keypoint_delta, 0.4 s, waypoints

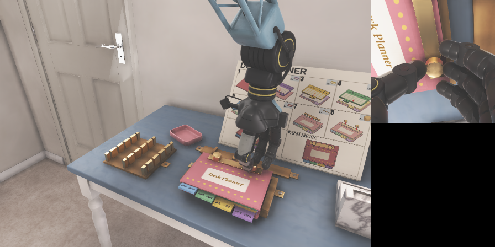R 167 367 500, 0 100 1, 68 -1 74, 20, tips 0 -20 175, 30 15 177, 0 23 179, -30 16 177. Base. Camera 450, -1 46 89, 100 2 0

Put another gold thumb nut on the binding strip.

R500502500501501530497501472t500506498i500498500m500490497r500498499 B500500500
